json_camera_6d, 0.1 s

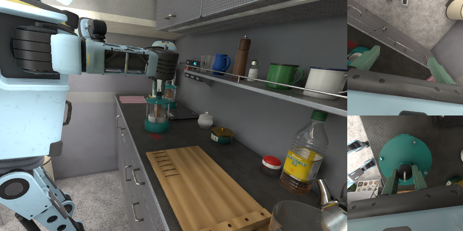R -78 -119 952, -8 94 32, 87 -9 48, 31. L -392 -237 953, -8 94 32, -66 -29 70, 110. Base. Camera 402, 8 -94 -32
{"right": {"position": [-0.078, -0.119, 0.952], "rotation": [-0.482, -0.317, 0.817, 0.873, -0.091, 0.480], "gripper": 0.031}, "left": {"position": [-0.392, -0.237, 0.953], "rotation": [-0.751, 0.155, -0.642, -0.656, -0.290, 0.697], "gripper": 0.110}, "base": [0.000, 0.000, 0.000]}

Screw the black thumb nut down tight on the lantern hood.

{"right": {"position": [-0.079, -0.118, 0.952], "rotation": [-0.457, -0.319, 0.830, 0.886, -0.082, 0.456], "gripper": 0.025}, "left": {"position": [-0.392, -0.237, 0.953], "rotation": [-0.750, 0.154, -0.643, -0.656, -0.290, 0.697], "gripper": 0.110}, "base": [0.000, 0.000, 0.000]}
